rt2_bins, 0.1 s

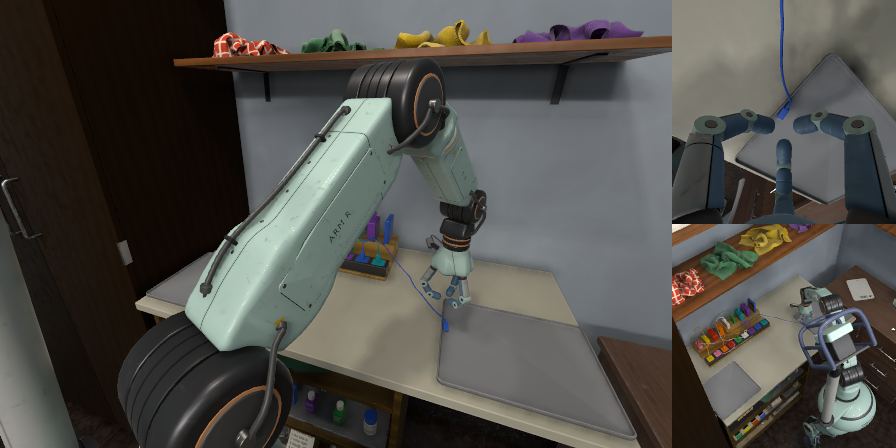R 523 -203 81, 0 0 -100, 19 -98 0, 23, tips 0 -20 133, 17 10 133, -17 10 133. Base. Camera -150 -185 551, 85 35 -40, 38 -93 0

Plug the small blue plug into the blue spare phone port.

0 127 126 126 128 128 127 213 128 128 128 128 128 128 128 128 128 128 128 128
